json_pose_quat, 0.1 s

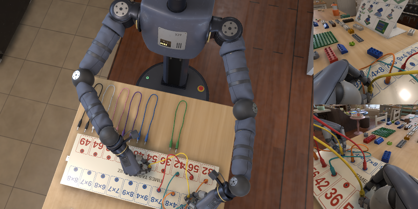R 652 19 59, -21 54 -81, 93 37 1, 0, tips 14 37 124, 16 57 126, 7 45 63, -10 43 56, -21 42 51. L 733 207 60, -17 -56 -81, -96 29 0, 0, tips 11 -38 124, 24 -55 126, 6 -45 63, -10 -44 55, -22 -42 50. Base. Camera 854 121 1291, -36 -10 -93, -23 97 -1
{"right": {"position": [0.652, 0.019, 0.059], "rotation": [0.250, -0.535, -0.788, -0.176], "gripper": 0.000, "thumb": [0.014, 0.037, 0.124], "index": [0.016, 0.057, 0.126], "middle": [0.007, 0.045, 0.063], "ring": [-0.010, 0.043, 0.056], "little": [-0.021, 0.042, 0.051]}, "left": {"position": [0.733, 0.207, 0.060], "rotation": [0.245, 0.568, -0.764, 0.182], "gripper": 0.000, "thumb": [0.011, -0.038, 0.124], "index": [0.024, -0.055, 0.126], "middle": [0.006, -0.045, 0.063], "ring": [-0.010, -0.044, 0.055], "little": [-0.022, -0.042, 0.050]}, "base": [0.000, 0.000, 0.000]}

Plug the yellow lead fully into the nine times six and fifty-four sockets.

{"right": {"position": [0.652, 0.019, 0.053], "rotation": [0.251, -0.536, -0.788, -0.172], "thumb": [0.016, 0.054, 0.117], "index": [0.019, 0.038, 0.119]}, "left": {"position": [0.734, 0.206, 0.053], "rotation": [0.247, 0.569, -0.762, 0.184], "thumb": [0.017, -0.055, 0.118], "index": [0.020, -0.037, 0.118], "ring": [-0.010, -0.043, 0.056], "little": [-0.022, -0.042, 0.051]}, "base": [0.000, 0.000, 0.001]}
